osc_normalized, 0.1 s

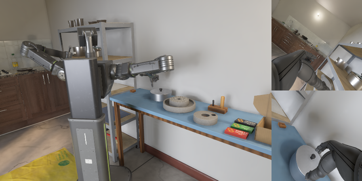R 391 -400 168, 28 -6 -96, 94 -20 29, 67, tips 13 0 105, 20 79 106, 6 79 105, -9 33 55, -18 33 50. L 474 383 423, 99 -4 -15, -5 -100 -6, 81, tips 13 10 103, 18 -89 104, 3 -89 105, -11 -90 102, -24 -88 86. Base. Camera -1120 -517 556, 94 17 -28, 16 -99 -5

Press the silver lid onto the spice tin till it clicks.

done
